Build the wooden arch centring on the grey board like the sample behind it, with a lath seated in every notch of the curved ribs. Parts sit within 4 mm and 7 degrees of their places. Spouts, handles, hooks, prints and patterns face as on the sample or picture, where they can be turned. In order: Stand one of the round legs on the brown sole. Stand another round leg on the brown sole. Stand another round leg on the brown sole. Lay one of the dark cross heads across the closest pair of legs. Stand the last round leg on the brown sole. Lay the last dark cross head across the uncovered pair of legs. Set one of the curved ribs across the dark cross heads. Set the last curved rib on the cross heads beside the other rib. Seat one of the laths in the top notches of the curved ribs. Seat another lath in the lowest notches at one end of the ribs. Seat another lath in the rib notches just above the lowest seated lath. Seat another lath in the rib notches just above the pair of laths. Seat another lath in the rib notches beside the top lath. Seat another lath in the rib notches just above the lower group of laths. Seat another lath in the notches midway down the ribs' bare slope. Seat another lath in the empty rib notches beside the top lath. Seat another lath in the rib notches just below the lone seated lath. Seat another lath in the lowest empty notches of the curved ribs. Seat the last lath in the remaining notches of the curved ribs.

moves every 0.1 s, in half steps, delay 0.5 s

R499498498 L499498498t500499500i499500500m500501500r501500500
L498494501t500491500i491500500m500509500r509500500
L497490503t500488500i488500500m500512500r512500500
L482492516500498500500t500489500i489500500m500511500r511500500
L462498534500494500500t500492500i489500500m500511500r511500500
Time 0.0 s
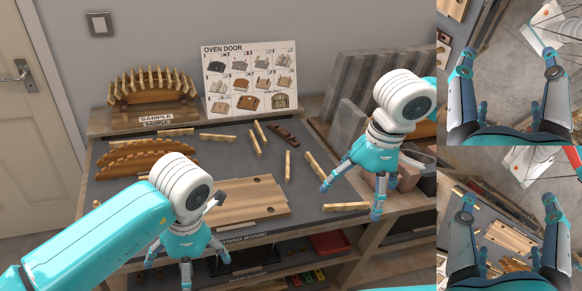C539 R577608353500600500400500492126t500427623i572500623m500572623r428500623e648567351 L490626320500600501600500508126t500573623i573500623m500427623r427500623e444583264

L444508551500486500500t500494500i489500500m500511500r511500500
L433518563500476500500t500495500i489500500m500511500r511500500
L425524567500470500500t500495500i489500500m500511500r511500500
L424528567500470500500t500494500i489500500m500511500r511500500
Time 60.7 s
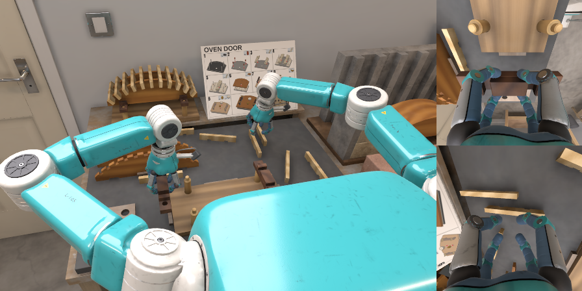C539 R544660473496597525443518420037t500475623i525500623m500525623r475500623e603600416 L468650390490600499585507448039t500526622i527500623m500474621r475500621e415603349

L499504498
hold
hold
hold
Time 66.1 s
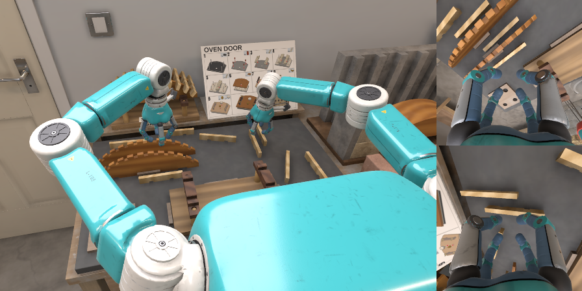C539 R544660473496597525443518420037t500475623i525500623m500525623r475500623e603599416 L458636426496600504592502538037t500525623i526500623m500475623r474500623e426594361

L465520543504464499500
L466520543503466497500
L470522540503470497500
L474522534504476499500
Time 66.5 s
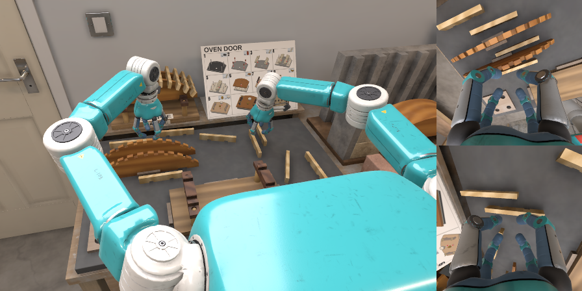C539 R544660473496597525443518420037t500475623i525500623m500525623r475500623e603599416 L449639436498600504578499563037t500525623i526500623m500475623r474500623e429596365

L483518519502486499500
L491512507
hold
hold
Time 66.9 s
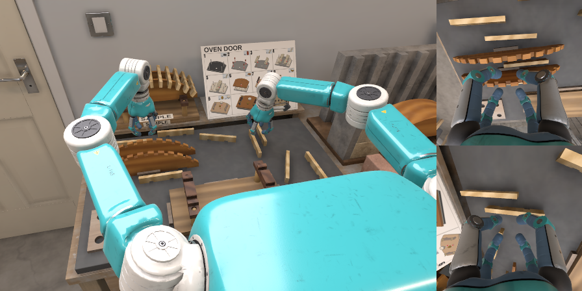C539 R544660473496597525443518420037t500475623i525500623m500525623r475500623e603599416 L442644446499600506559496581037t500525623i526500623m500475623r474500623e436598370

hold
hold
hold
L501504498
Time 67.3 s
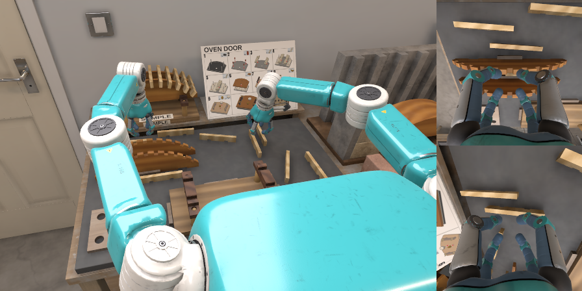C539 R544660473496597525443518420037t500475623i525500623m500525623r475500623e603599416 L438648450499600506551495586037t500525623i526500623m500475623r474500623e442600374

L502514499
L502534499
L502548501
L502552499
L502546499t500496500i496500500m500503500r504500500
L499530498t500495500m500504500r505500500
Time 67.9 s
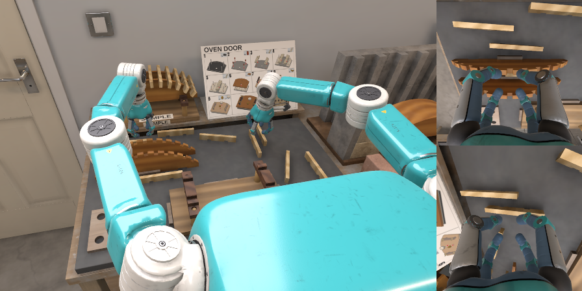C539 R544660473496597525443518420037t500475623i525500623m500525623r475500623e603599416 L438649450499600506551495586037t500525623i526500623m500475623r474500623e442601374

L499516498t500495500i495500500m500504500r505500500
L501506498t500495500i495500500m500504500r505500500
Lt500495500i495500500m500504500r505500500
Lt500495500i495500500m500504500r505500500
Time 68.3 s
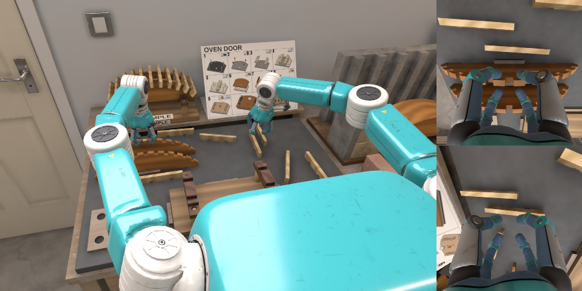C539 R544660473496597525443518420037t500475623i525500623m500525623r475500623e603599416 L439660450499600506551495586037t500525623i526500623m500475623r474500623e443606374

Lt500495500i495500500m500504500r505500500
Lt500499500i495500500m500504500r505500500
Lt500501500i495500500m500505500r500500499
L500496500t500492496i490500495m500510495r512500494
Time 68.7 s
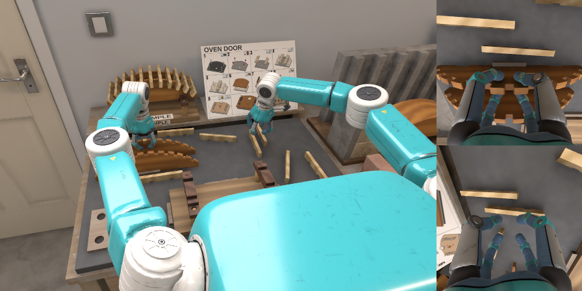C539 R544660473496597525443518420037t500475623i525500623m500525623r475500623e603599416 L439664450499600506551495586026t500519623i520500623m500480623r480500623e443608374

L500494500t500479487i474500482m500525483r528500481
L501492498t500470478i463500466m500536468r539500467
L501486498t500471477i462500464m500537466r539500464
L499482498500500500500t500472478i463500465
L500480500
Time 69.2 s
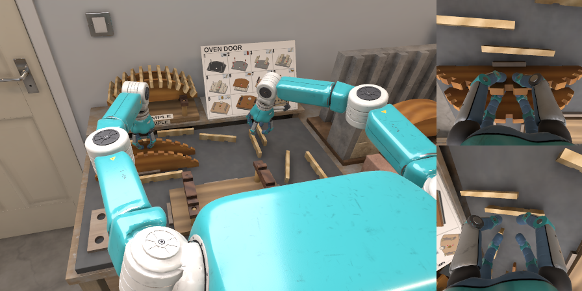C539 R544660473496597525443518420037t500475623i525500623m500525623r475500623e603599416 L439664450499600506551495586020t500516624i516500624m500483624r483500624e443608374

L502478499t500473479
L502474499
L502464499
L505444496
